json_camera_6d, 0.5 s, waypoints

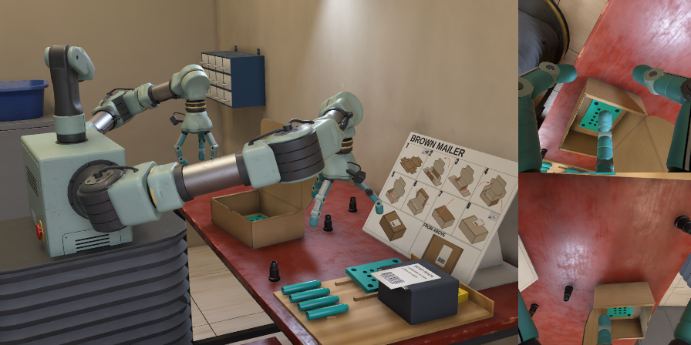R 178 91 1405, -1 94 33, -99 -4 9, 142, tips 0 -100 135, 86 49 135, -86 50 135. L -180 -36 1804, 3 96 26, 10 -26 96, 67, tips 0 41 144, 36 -20 144, -36 -20 144. Base. Camera 604, -3 -96 -26
{"right": {"position": [0.178, 0.091, 1.405], "rotation": [-0.103, 0.328, -0.939, -0.995, -0.043, 0.094], "gripper": 0.142, "thumb": [0.000, -0.100, 0.135], "index": [0.086, 0.049, 0.135], "middle": [-0.086, 0.050, 0.135]}, "left": {"position": [-0.180, -0.036, 1.804], "rotation": [-0.995, 0.004, 0.102, 0.097, -0.265, 0.959], "gripper": 0.067, "thumb": [0.000, 0.041, 0.144], "index": [0.036, -0.020, 0.144], "middle": [-0.036, -0.020, 0.144]}, "base": [0.000, 0.000, 0.000]}

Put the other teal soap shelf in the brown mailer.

{"right": {"position": [0.262, 0.143, 1.362], "rotation": [-0.137, 0.356, -0.924, -0.991, -0.057, 0.124], "gripper": 0.142, "thumb": [0.000, -0.100, 0.135], "index": [0.086, 0.050, 0.135], "middle": [-0.086, 0.049, 0.135]}, "left": {"position": [-0.180, -0.036, 1.804], "rotation": [-0.995, 0.003, 0.102, 0.097, -0.265, 0.959], "gripper": 0.067, "thumb": [0.000, 0.041, 0.144], "index": [0.036, -0.020, 0.144], "middle": [-0.036, -0.020, 0.144]}, "base": [0.000, 0.000, 0.000]}
